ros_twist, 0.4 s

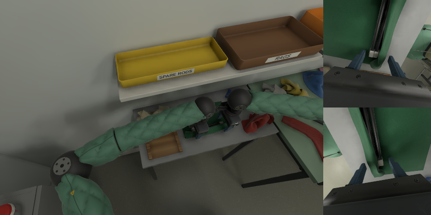R 685 -149 37, -2 0 -100, 100 3 -2, 66. L 680 1 36, -2 0 -100, -100 -3 2, 66. Base. Camera 417 211 748, 52 -9 -85, -21 -98 -3

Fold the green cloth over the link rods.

right_twist: {linear: {x: 0.010, y: 0.000, z: -0.012}, angular: {x: -0.01, y: -0.04, z: 0.00}}
right_gripper: {position: 0.066}
left_twist: {linear: {x: 0.011, y: 0.001, z: -0.013}, angular: {x: 0.00, y: -0.05, z: 0.00}}
left_gripper: {position: 0.066}
cmd_vel: {linear: {x: 0.000, y: 0.000}, angular: {z: 0.000}}
